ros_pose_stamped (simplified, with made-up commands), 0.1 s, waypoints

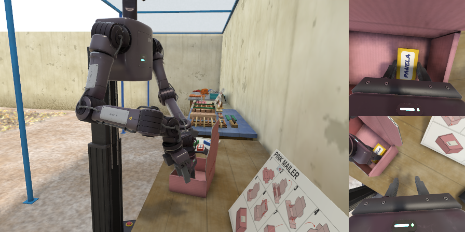R 414 -293 152, 23 28 -93, 69 -73 -5, 45. L 407 -94 23, 17 -1 -98, -4 -100 0, 51. Base. Camera 587 -1016 520, -28 94 -19, 96 29 2
right_pose: {position: {x: 0.4137, y: -0.2933, z: 0.1515}, orientation: {x: -0.915, y: -0.359, z: -0.160, w: 0.089}}
right_gripper: {position: 0.0447}
left_pose: {position: {x: 0.4066, y: -0.0944, z: 0.0230}, orientation: {x: 0.996, y: -0.018, z: 0.087, w: 0.001}}
left_gripper: {position: 0.0506}
base: {forward: 0.0000, left: 0.0000, turn_left: 0.000}

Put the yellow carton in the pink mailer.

right_pose: {position: {x: 0.4146, y: -0.2940, z: 0.1511}, orientation: {x: -0.916, y: -0.357, z: -0.163, w: 0.087}}
left_pose: {position: {x: 0.4057, y: -0.0938, z: 0.0192}, orientation: {x: 0.996, y: -0.020, z: 0.086, w: 0.001}}
left_gripper: {position: 0.0577}
base: {forward: 0.0000, left: -0.0001, turn_left: -0.001}
